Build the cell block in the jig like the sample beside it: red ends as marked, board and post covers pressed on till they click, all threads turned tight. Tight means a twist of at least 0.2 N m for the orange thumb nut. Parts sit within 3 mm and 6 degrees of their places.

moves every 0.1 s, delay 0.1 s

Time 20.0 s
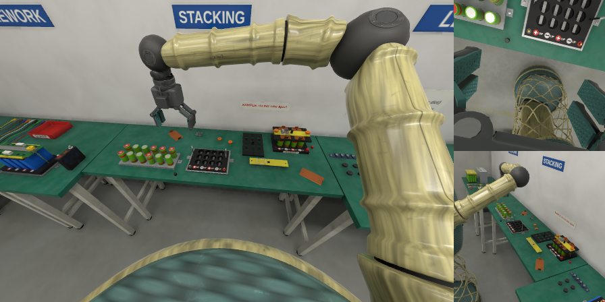C545 R457584369501600500598499483112e572516339

hold
B500500504
B502500515
B503500530
R498501501 B504500544
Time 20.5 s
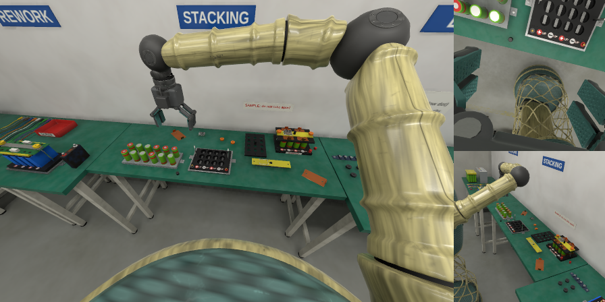C545 R457584370500600500598500483112e572517339

R497501500 B506500555
R498500499 B507500564
R499500500 B507500569
B508501572
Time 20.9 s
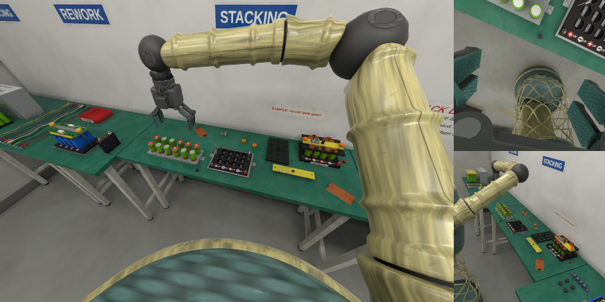C545 R456584369501600500598499483112e575517336

B508500570
B507500565
B506500557
B505500546
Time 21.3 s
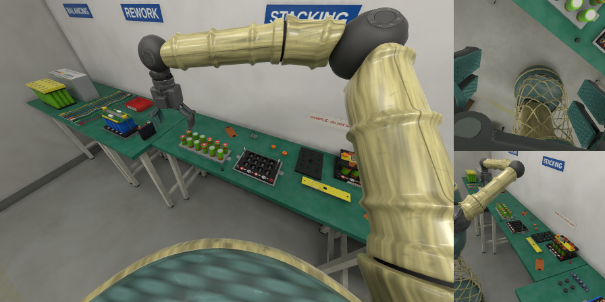C545 R456584369501600500598499483112e574516337

B504500534
B502500519
R502499500
R503499499
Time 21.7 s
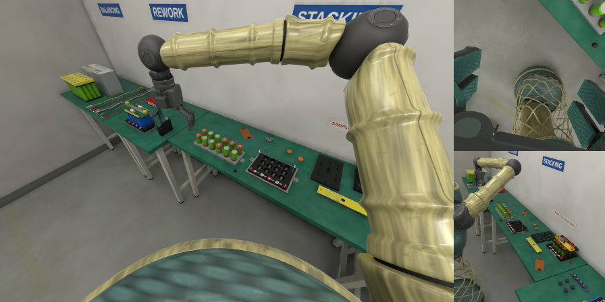C545 R456584369501600500598499483112e571516338

hold
hold
hold
hold
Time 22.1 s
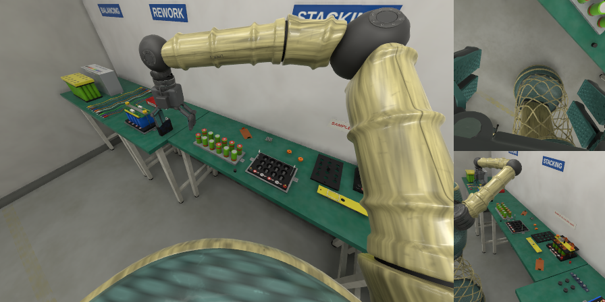C545 R457584369501600500598499483112e572516339

hold
hold
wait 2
R500500501
R500501504502501501500
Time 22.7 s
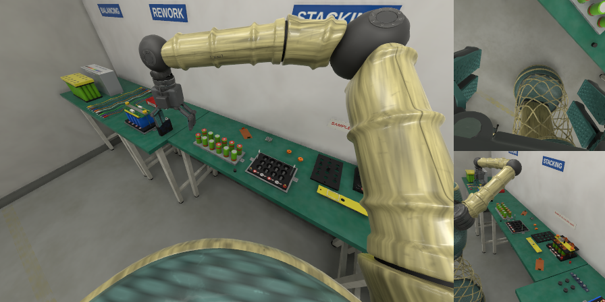C545 R457584369501600500598499483112e572516339

R499502507504502502500
R499502509504502502500
R498502512505502503500
R498502515507503504500e505503501
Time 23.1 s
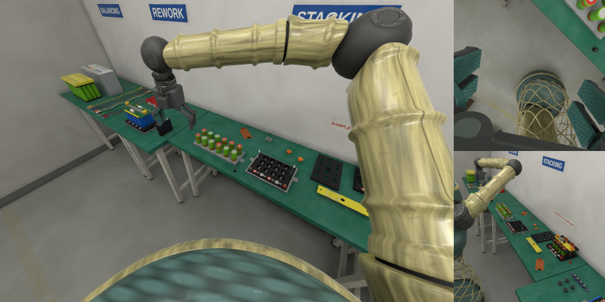C545 R457585372499600504598502480112e573516339

R498502517509503504500e507503501
R498502520510503506500
R497501522511504507500
R497500524511504507500
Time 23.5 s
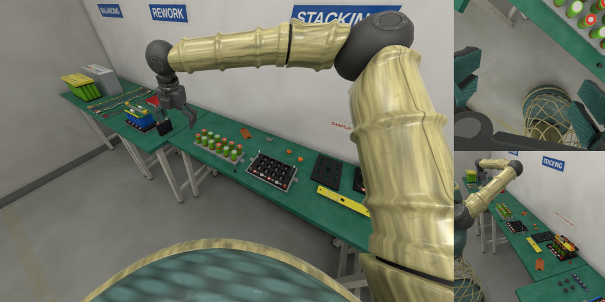C545 R456586379494599515597510477112e575518339

R496499525512503508500e509503500
R495498526513503509500e511505500
R495496526514502510500e512504499
R495493526515501511500
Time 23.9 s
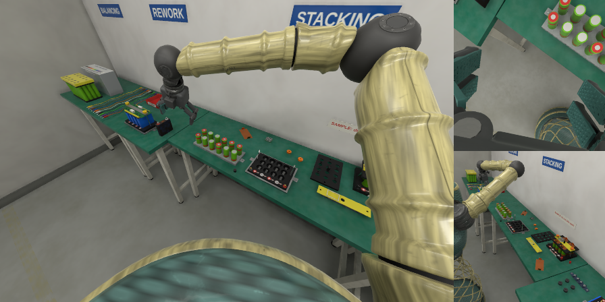C545 R454586391483592534593527475112e579518339

R494490525515500512500
R493489523514499513500
R493488521514498513500e514504499
R492487517514496514500e515502498
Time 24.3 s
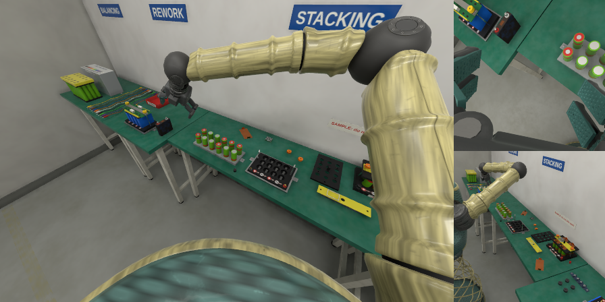C545 R451582402468578553586547483112e584520338

R491485512514494514500e515503498
R491483509513492513500e515504498
R491483505513491513500e515505498
R490483501512489513500e515505498
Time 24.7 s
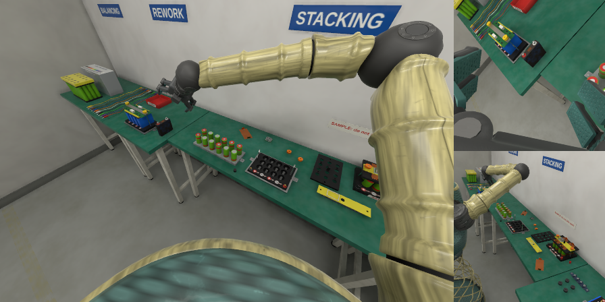C545 R448576408452561563577563498112e590521337

R490484497511487512500e515505498
R491485494511485510500e514504498
R492487491510483508500e513504498
R494489489509482506500e512503497
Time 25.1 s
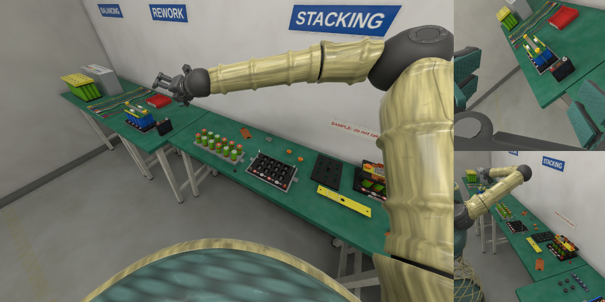C545 R443569408429537560561575526112e595522336

R496493487509482504500e511503497
R499497485508481501500e510504498
R502502484507481498500e510502497
R506508484506481496500e509501497
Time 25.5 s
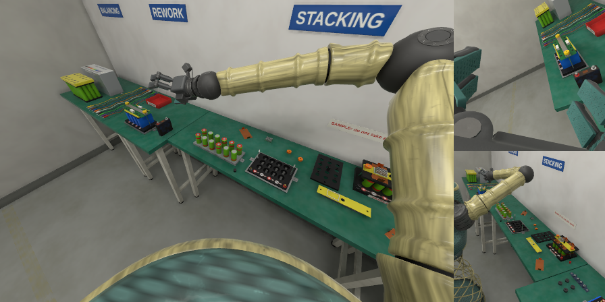C545 R441565403415526545548573548112e600523335

R510514483505481493500e508500497
R514520484504482490500e508500497
R519526485503483488500e507500497
R524530487503484486500e507499497
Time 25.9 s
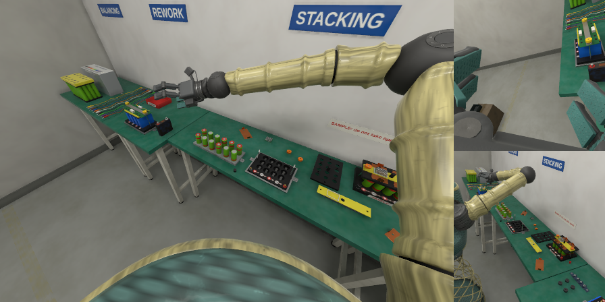C545 R445571394407532519536564568112e604523334

R528532490502486484500e506499497
R532534493501488482500e506499497
R536534496501490480500e505499497
R539534499502491480500e505498497
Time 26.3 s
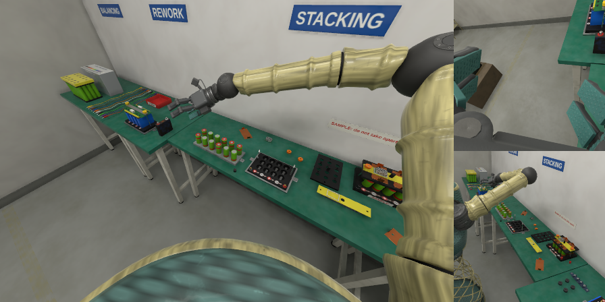C545 R458585389415552501534553578112e608524332

R542533502501493479500e504498497
R544531505501495479500e503498497
R545529507501496479500e503498497
R546525508501497479500e503498498
